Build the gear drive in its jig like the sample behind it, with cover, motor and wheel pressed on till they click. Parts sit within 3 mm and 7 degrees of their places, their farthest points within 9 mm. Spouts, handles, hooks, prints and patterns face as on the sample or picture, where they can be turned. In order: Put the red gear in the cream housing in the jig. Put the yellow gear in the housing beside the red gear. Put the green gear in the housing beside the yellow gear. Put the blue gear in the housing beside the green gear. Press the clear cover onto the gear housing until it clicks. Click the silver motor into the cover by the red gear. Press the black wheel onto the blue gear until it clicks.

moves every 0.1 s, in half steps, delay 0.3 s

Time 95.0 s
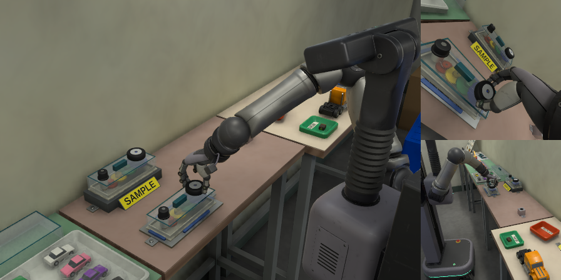C529 R490661478499600500420499560042t513512605i520566605m505566605r491536547e575584483

hold
hold
hold
R500528500
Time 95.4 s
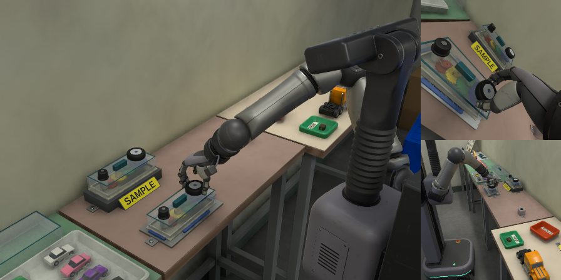C529 R490662478498600501420498560042t513512605i520566605m504566604r491536547e575584482

R500532500
R500536500e486510507
R502534499e486510507
R502534499e487508505
hold
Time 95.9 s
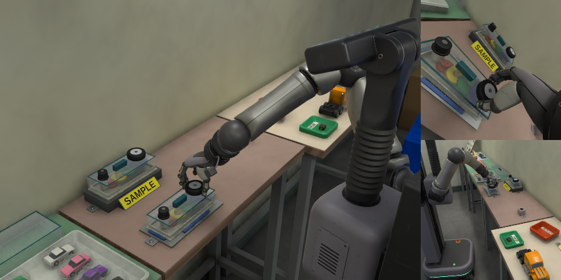C529 R490662478498600501420498560042t512511605i520565605m504566604r491536547e574584482

R500534500
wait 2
R502524499
R502516499t503529493i498486498m500487497
R502506499t501510499i499495500m500495500
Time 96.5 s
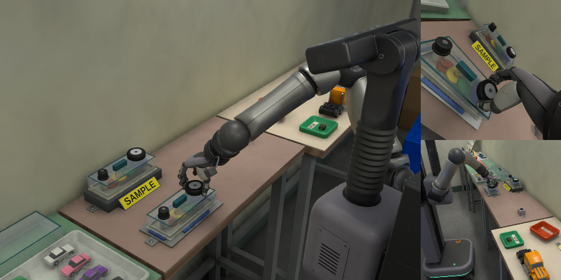C529 R490662478499600500420499560042t512512604i520566605m504566604r491536547e574585483

R502498499t500499500i500501500m500501500
R500496500t500498500i500502500m500502500
R500494500t500497500i500503500m500503500
R500486500t500496500i500504500m500503500
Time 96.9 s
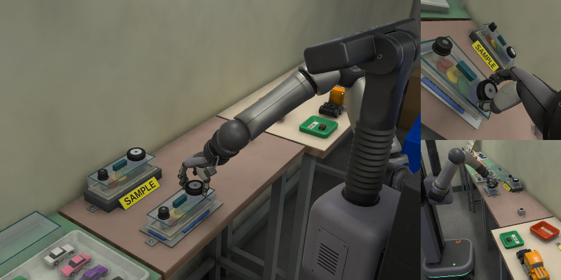C529 R490662478500600500420500560045t512510604i521567605m504567605r491536547e575585483

R500476500t500489499i500510500m501511500r500499503
R500468500t500492500i499508500m501508500r500499504
R499468498t500495500i499505500m501505500r500499504
R499476498t501500500r500499505
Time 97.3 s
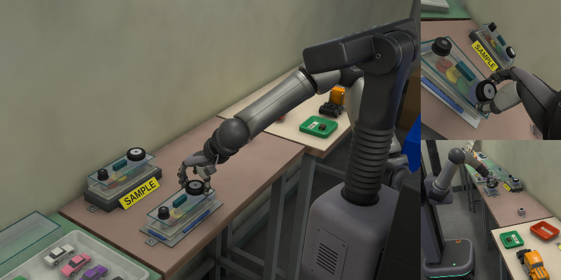C529 R490661478500600500420500560054t512505604i521572605m504572605r491536548e575584483

hold
Rr500499503
hold
hold
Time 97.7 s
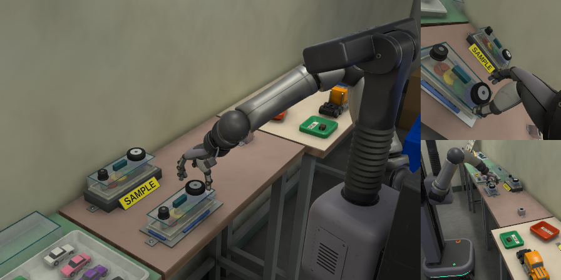C529 R490656478500600500420500560064t513501604i520577605m505577605r491534554e577584483

Rt500510500i500492500m501491500
Rt500514500i500488500m501488500
Ri500488500m500488500
Rt500511500i500488500m500488500
Rt500510500i500488500m500488500
Rt500509500i500489500m500489500
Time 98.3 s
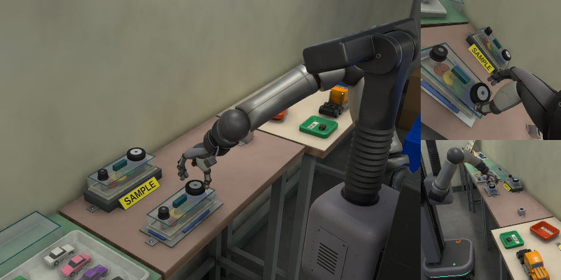C529 R490656478500600500420500560045t513511604i520569605m506568605r491533555e577583483

Rt500508500i500494500m500495500
Rt500503500i500496500m500497500
Rt500503500
Rt500506498i499495499m500496499
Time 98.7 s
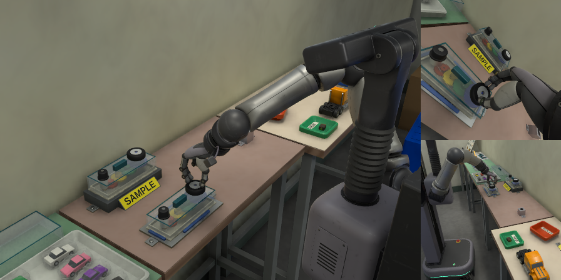C529 R490656478500600500420500560019t513523604i520554606m505554605r491533555e577583483

Rt499502500i500499500m500499500
Rt500508498i500496499m500496499
Rt500498501i501502500m500501501
Rt500498501
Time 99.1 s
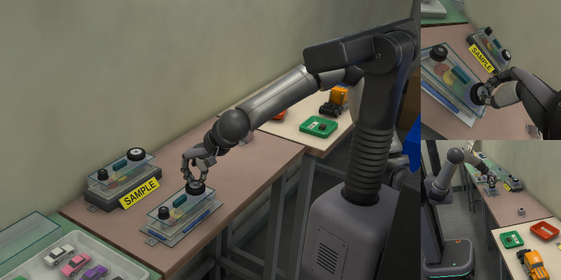C529 R490656478500600500420500560012t513527604i519551605m505552605r491533555e577583483

hold
hold
hold
hold
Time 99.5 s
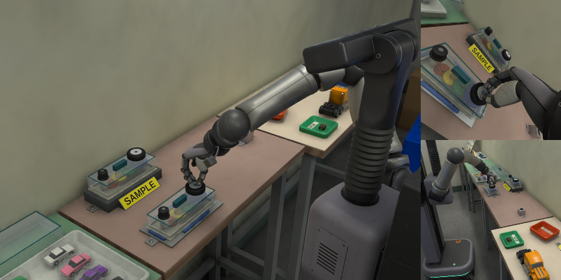C529 R490656478500600500420500560012t513527604i520552605m505552605r491533555e577583483

hold
R500500500
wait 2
R499504498
R499510498
R499514498
R499516498
R500522500m500501500
R500528500
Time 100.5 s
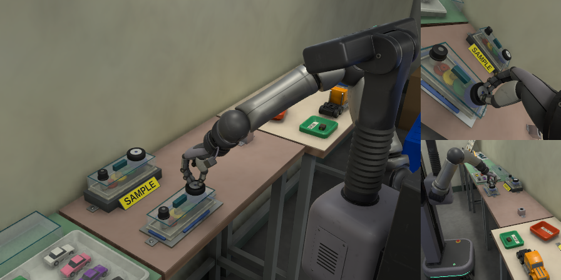C529 R490657478500600500420500560014t513526605i520552605m505552605r491533555e577584483

R500532500
R500536500i499501501
Rm500502501
hold
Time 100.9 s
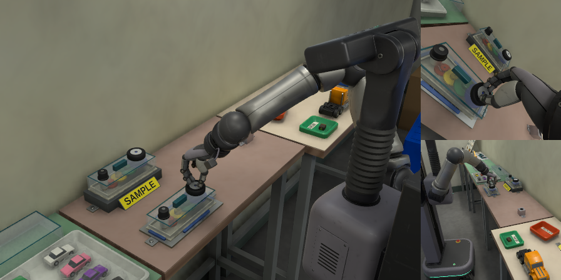C529 R490657478498600500420499560014t512525605i520552605m505552604r491533555e576583483

hold
Rm500502502
hold
Rt501500500
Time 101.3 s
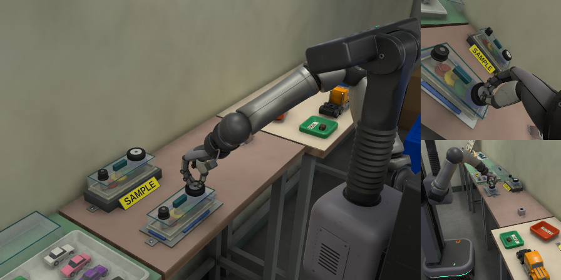C529 R490657478498600500420498560014t512526604i519553605m505552605r491533555e576583482

R501530502i501500500
R501520502e495506508
R501510502t501498500i501502500m500505501e498506507
R501500502t501497500
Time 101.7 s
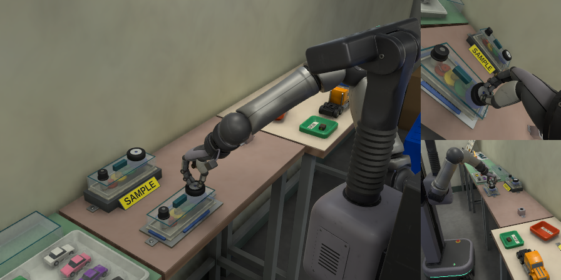C529 R490657478498600500420498560014t512526604i519553605m505552605r491533555e576583482

R500496500i500503500m500505501
R500494500t501496501
Rm500503501
Rt500499501i500499500m500499500
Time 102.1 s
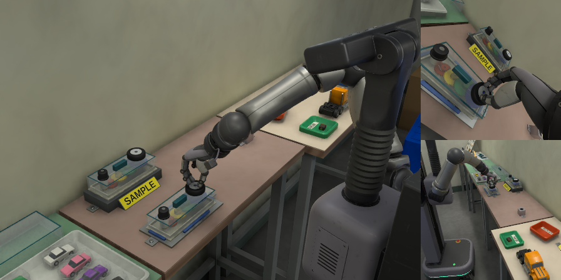C529 R490657478499600500420499560015t513526604i520554605m505555605r491533555e577584483

Rt499501500i500499500
Rm500497499
hold
hold
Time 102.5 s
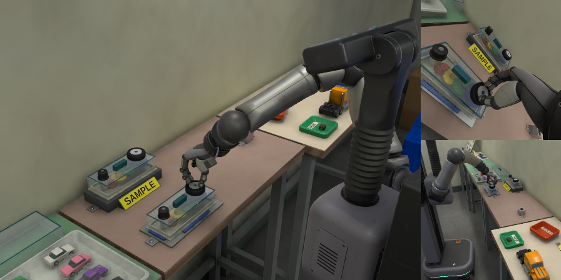C529 R490657478500600500420500560020t513523605i520555605m505556606r491533555e577584483

R499486498
R499470498
R501448497
R506430494
R518416485
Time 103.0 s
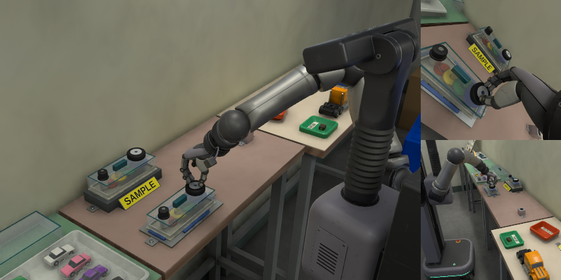C529 R490656478500600500420500560018t512524604i520555605m505555605r491533555e578584483

R530410476e545486496
R538420469e548488497
R542436468e542496504
R535456473e531500508
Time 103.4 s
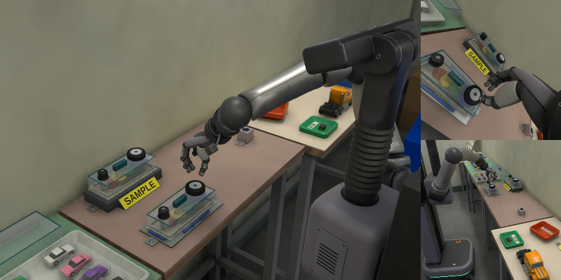C529 R492645477500600500420500560018t512524604i520555605m505555605r491533555e583582482

R525470480e521504511
R513482489e510504509
R506492494
hold
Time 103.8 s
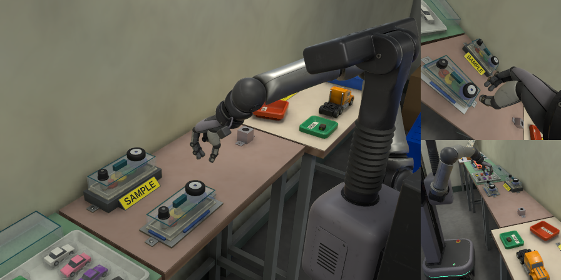C529 R498635472500600500420500560018t512524604i520555605m505555605r491533555e589581483

hold
hold
hold
Rt500491500i500509500m500509500
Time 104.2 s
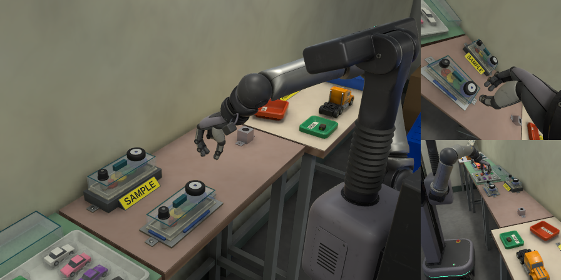C529 R499633471500600500420500560018t512524604i520555605m505555605r491533555e589582484

Rt500483500i500517500m500517500
Rt500479500i500521500m500522500
Rt500484500
Rm500508500
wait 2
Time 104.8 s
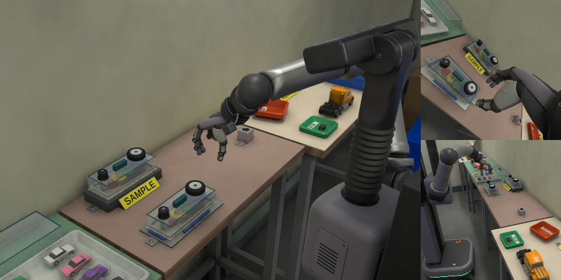C529 R499633471500600500420500560053t512507605i520573606m505573605r491533555e589582484

hold
hold
hold
hold
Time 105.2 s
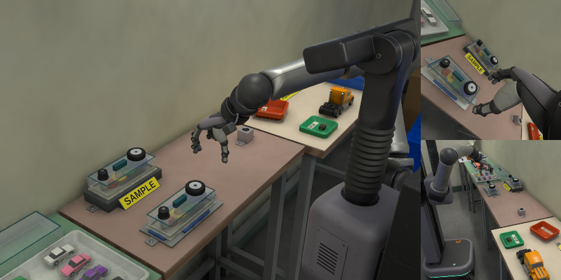C529 R499633471500600500420500560064t512501605i520577605m505577605r491533555e589582484

hold
hold
hold
hold
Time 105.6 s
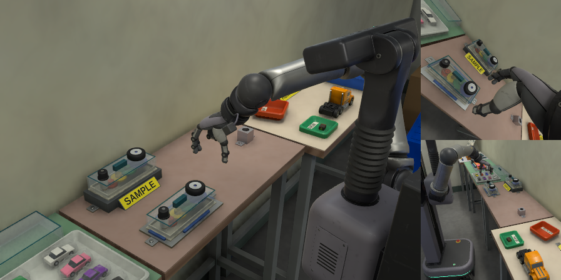C529 R499633471500600500420500560064t512501605i520577605m505577605r491533555e589582484

hold
hold
hold
hold
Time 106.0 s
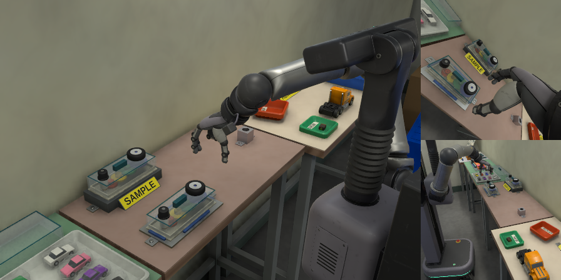C529 R499633471500600500420500560064t512501605i520577605m505577605r491533555e589582484

done
